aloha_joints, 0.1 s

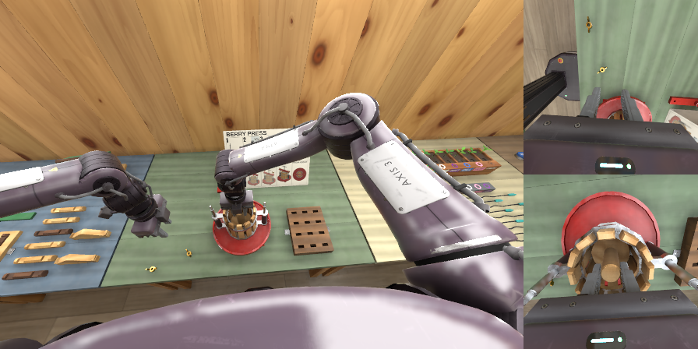R joints 94 -3 -123 82 -57 9 -2, 443 48 150, 0 0 -100, -2 -100 0, 31. L joints 111 65 -129 122 -68 -4 52, 378 285 221, 1 0 -100, 100 -3 1, 34. Torso joints 894. Base. Camera 132 -4 778, 61 -7 -79, -10 -99 0
[1.930, 1.141, -2.248, 2.134, -1.190, -0.063, 0.901, 0.31, 1.641, -0.060, -2.155, 1.423, -0.990, 0.150, -0.040, 0.28, 0.894, 0.000, 0.000, 0.000]

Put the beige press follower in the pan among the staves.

[1.927, 1.141, -2.249, 2.134, -1.187, -0.066, 0.900, 0.31, 1.610, -0.072, -2.172, 1.394, -0.973, 0.135, -0.050, 0.00, 0.894, 0.000, 0.000, 0.000]
